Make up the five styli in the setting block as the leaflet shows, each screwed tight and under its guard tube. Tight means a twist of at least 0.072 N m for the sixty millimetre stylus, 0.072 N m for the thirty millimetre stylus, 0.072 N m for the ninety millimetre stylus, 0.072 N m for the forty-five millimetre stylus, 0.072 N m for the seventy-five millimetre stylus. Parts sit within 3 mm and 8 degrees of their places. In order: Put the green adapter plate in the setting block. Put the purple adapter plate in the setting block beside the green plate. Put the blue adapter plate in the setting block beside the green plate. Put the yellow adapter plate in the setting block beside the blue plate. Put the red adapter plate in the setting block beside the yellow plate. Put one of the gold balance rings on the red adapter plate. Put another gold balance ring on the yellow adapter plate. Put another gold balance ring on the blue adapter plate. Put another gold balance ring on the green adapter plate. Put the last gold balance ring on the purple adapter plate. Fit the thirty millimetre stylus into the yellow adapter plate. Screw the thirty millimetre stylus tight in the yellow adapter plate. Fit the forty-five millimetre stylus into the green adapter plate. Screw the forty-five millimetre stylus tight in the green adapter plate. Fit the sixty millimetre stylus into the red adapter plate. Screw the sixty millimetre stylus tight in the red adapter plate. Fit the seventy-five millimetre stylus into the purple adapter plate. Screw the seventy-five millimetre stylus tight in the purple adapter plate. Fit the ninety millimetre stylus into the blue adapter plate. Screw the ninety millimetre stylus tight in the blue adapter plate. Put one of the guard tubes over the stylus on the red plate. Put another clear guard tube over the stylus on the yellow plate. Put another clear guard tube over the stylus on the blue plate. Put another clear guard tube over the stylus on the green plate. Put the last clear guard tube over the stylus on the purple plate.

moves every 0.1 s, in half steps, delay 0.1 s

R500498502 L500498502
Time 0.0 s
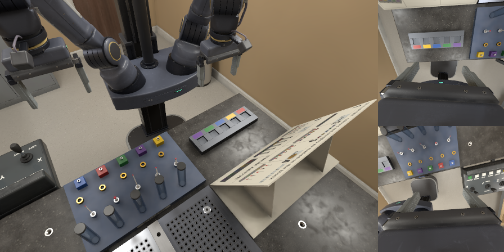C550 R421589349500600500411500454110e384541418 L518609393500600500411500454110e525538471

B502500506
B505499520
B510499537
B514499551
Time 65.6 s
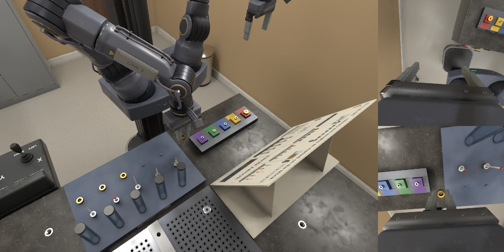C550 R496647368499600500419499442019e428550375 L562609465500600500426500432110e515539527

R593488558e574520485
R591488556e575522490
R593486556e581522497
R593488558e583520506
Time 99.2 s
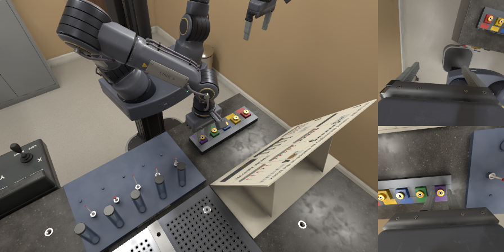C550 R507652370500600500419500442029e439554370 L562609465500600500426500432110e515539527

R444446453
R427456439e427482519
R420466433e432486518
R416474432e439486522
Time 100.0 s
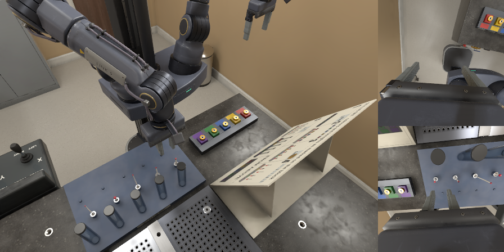C550 R475637342500600500419501442029e413547380 L562609465500600500426500432110e515540527

R416476430
R416478430
R416484430
R418498432
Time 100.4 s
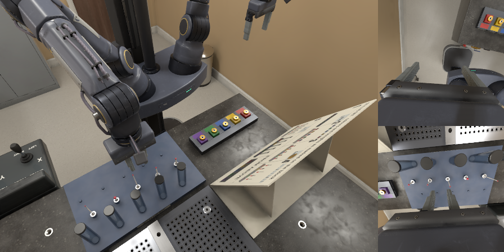C550 R456633326500600500419501442029e408547382 L562609465500600500426500432110e515540527

R425520438e481520479
R442548451
R461566468
R481562485
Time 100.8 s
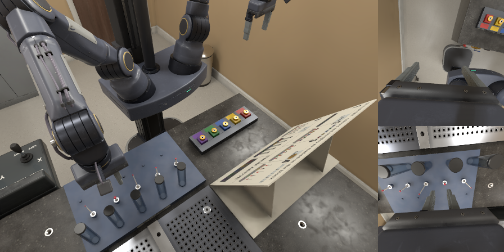C550 R443643315500600501419501442029e405553376 L562609465500600500426500432110e515540527

R493546496
R498524501
R499508504
hold
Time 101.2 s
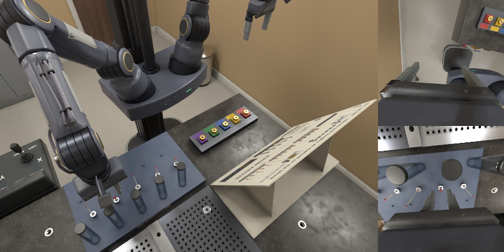C550 R442649315500600500419500442029e405555373 L562609465500600500426500432110e515540527

hold
hold
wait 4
R500510502
R501524502
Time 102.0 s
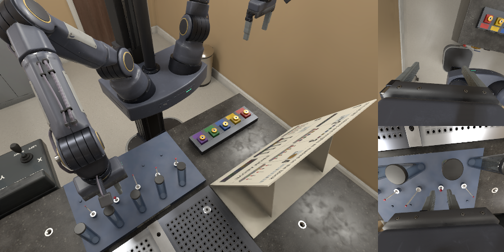C550 R443650315500600500419500442029e405555373 L562609465500600500426500432110e515540527

R501534502
R500538502
R500534502
R500522502
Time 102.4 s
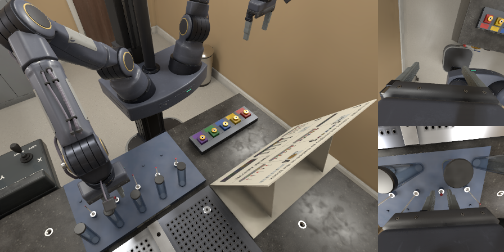C550 R443658315500600500419500442029e406558370 L562609465500600500426500432110e515540527

R500510502
hold
hold
R498498501500500500471
hold
